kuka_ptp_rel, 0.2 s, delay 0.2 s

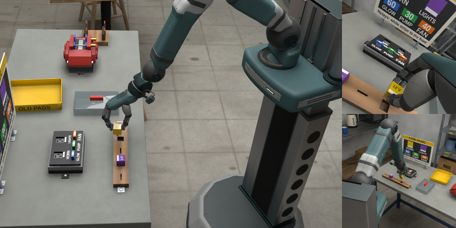R joints 11 46 111 -16 18, 625 -85 83, 10 17 -98, 90 -43 1, 22, tips 15 28 124, 21 65 125, 4 65 125. Torso joints 741. Base. Camera 1096 1080 1206, -39 -66 -64, -89 45 7

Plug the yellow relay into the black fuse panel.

PTP_REL {A1 -0.87, A2 4.04, A3 -10.03, A4 6.02, A5 -0.73}
GRIP(7.6)
